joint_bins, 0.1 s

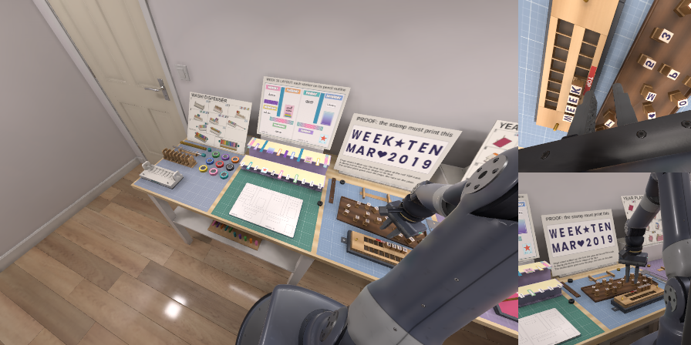R joints 23 35 94 0 50 32, 452 -167 69, 0 0 -100, 83 56 0, 24. Torso joints 465. Base. Camera 16 181 686, 65 24 -72, 35 -94 0

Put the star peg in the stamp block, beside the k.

125 132 121 128 131 93 56 128 128 128 128
